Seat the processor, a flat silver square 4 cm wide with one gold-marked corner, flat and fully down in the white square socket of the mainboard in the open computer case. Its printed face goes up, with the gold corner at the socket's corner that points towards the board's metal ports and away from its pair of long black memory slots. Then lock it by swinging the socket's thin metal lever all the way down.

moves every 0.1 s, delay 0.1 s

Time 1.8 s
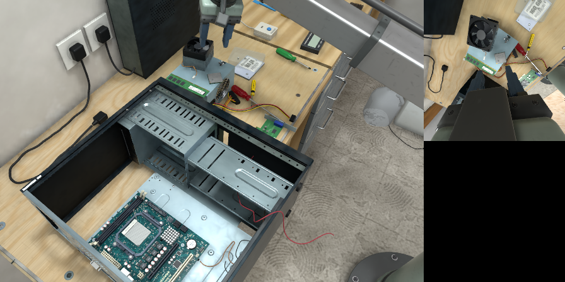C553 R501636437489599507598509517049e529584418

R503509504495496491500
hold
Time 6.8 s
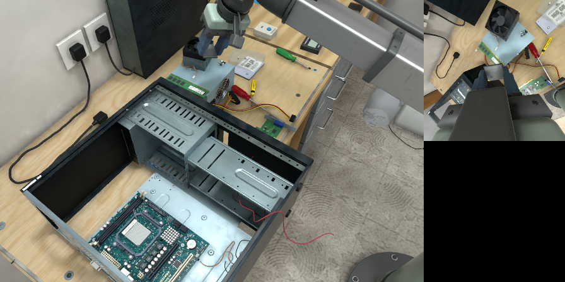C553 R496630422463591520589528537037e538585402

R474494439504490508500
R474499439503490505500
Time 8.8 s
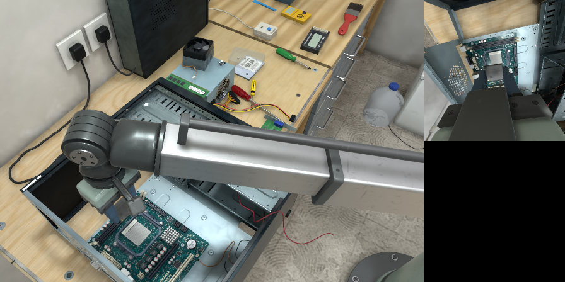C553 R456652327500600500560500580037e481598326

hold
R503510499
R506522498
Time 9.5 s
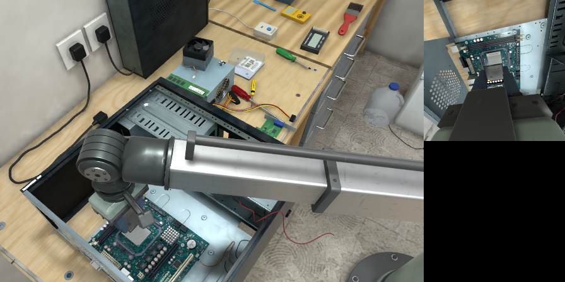C553 R458664326500600500559500580037e483609325

R500527500
R500521500
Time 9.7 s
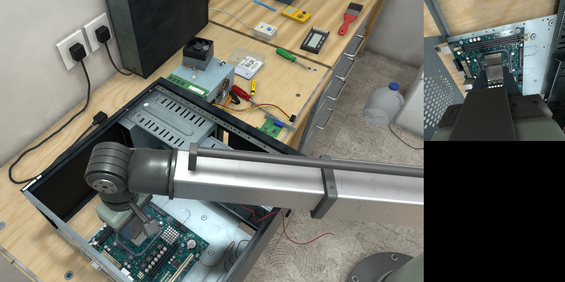C553 R459671326500600500559500581037e484616325

R500511500
hold
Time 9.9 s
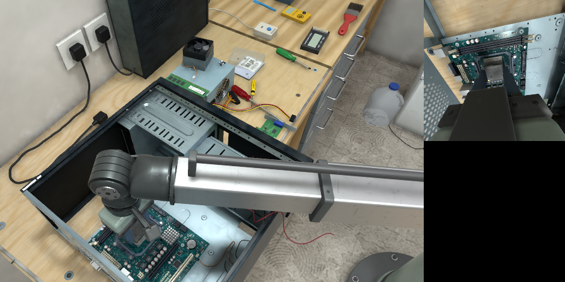C553 R459676326500600500559500581037e484620325

R500500500
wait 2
R501502500
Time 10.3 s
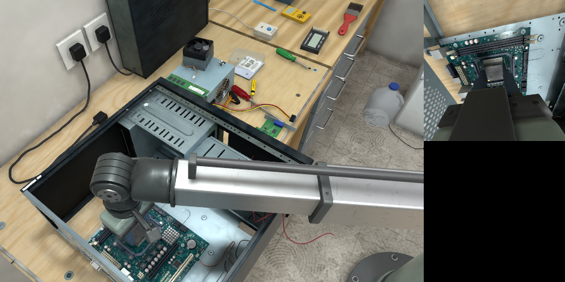C553 R459677326500600500559500581037e484621325

R501504501
R501505501
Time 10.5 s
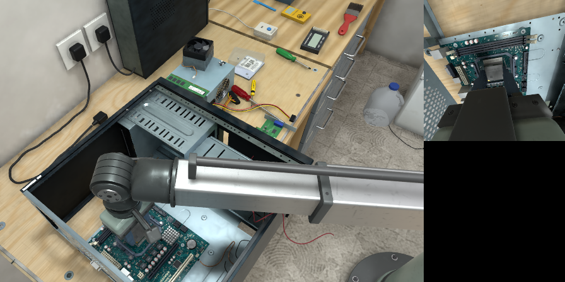C553 R459677326500600500559500581037e484621325

R500504500
R500503500
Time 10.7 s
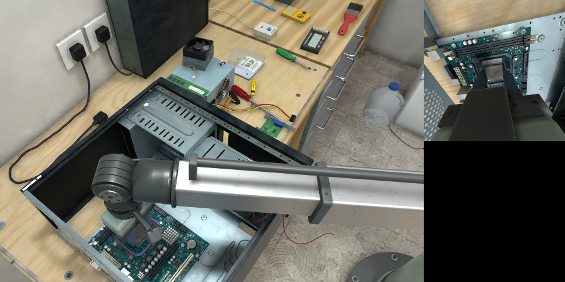C553 R459678326500600500559500581037e484622325

R500502500
R500502500
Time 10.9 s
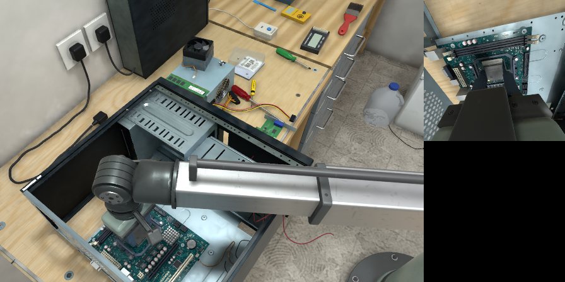C553 R459679326500600500559500581037e484623325

R500503500
R500500500
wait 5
R500500500500500500510
R500500500500500500509
hold
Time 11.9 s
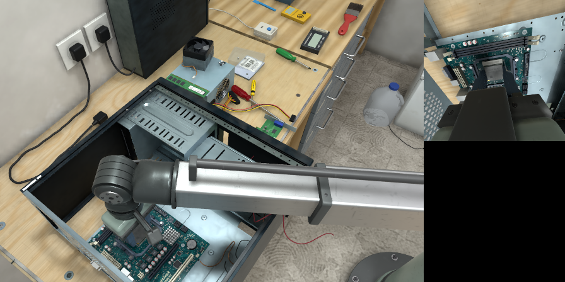C553 R459679326500600500559500581037e484623325

hold
hold
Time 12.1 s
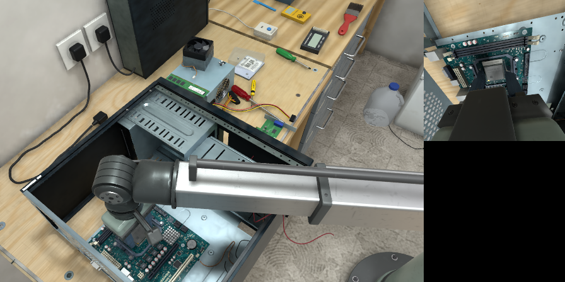C553 R459679326500600500559500581047e484623325

hold
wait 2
R500485499
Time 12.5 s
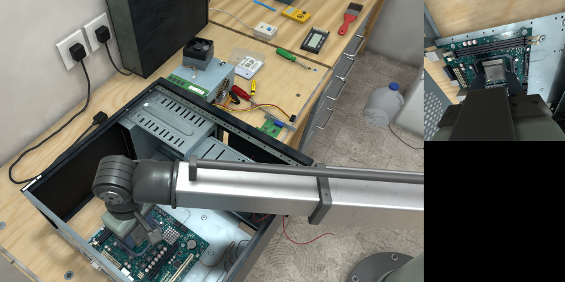C553 R459679326500600500559500581046e484623325

R499471500
R497466501
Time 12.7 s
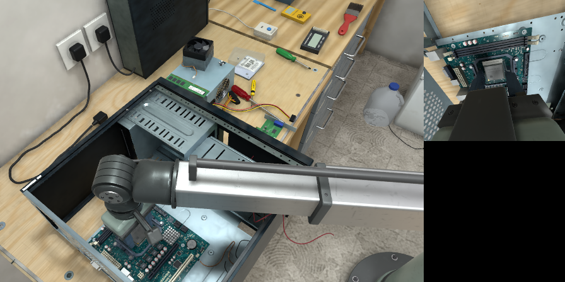C553 R459677326500600500559500581046e484621325

R493472504
R486480510
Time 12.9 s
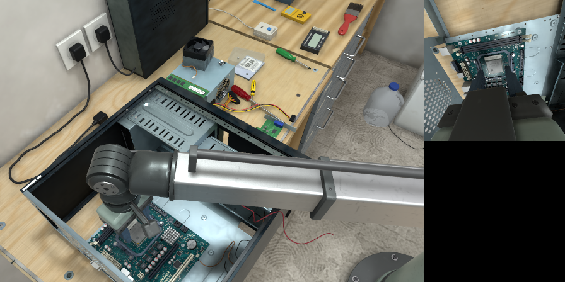C553 R459670326500600500559500581046e484615325

R480492516
R478501517
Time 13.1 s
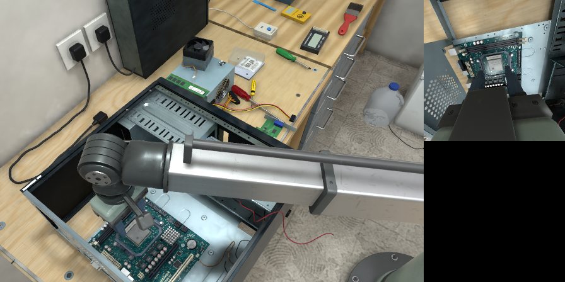C553 R456665328500600500559500581046e481610327

R480505515
R488510508
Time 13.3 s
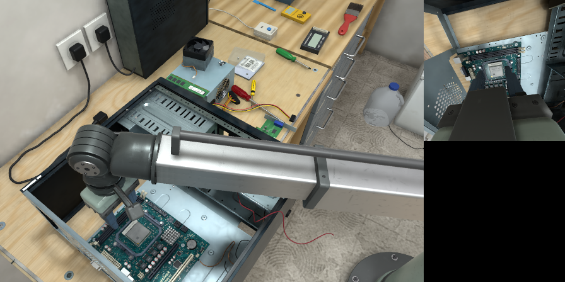C553 R452665332500600500559500581046e476610330

R498513502
R509510494
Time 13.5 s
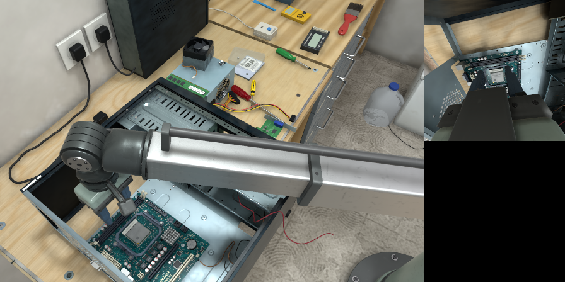C553 R448667334500600499559500581046e473611332

R515505489
R517501487
